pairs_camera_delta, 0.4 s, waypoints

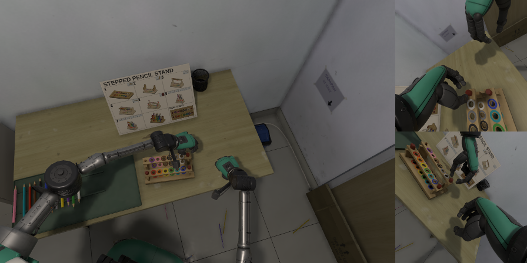R 108 172 1071, 9 38 92, -50 -78 37, 24, tips 15 27 124, 21 66 125, 4 66 126, -13 67 122, -28 69 110. L -42 88 1130, 0 43 91, -88 42 -20, 21, tips 15 -29 124, 24 -65 125, 6 -65 125, -10 -40 66, -21 -39 59. Base. Camera 1937, 1 -44 -90

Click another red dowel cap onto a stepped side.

R: position x=+0 y=+0 z=+0 grip=+1 thumb thumb_x=+0 thumb_y=+0 thumb_z=+0 index index_x=+0 index_y=+0 index_z=+0 ring ring_x=+0 ring_y=-1 ring_z=+0 little little_x=+0 little_y=+0 little_z=+0 | L: position x=+15 y=+3 z=+14 rotation rx=-0.5 ry=-0.5 rz=+0.2 grip=+1 thumb thumb_x=+0 thumb_y=+0 thumb_z=+0 index index_x=+0 index_y=-1 index_z=+1 middle middle_x=+0 middle_y=+0 middle_z=+0 ring ring_x=+0 ring_y=+0 ring_z=+0 little little_x=+0 little_y=+0 little_z=+0 | base forward=+0 left=+0 turn_left=+0.0
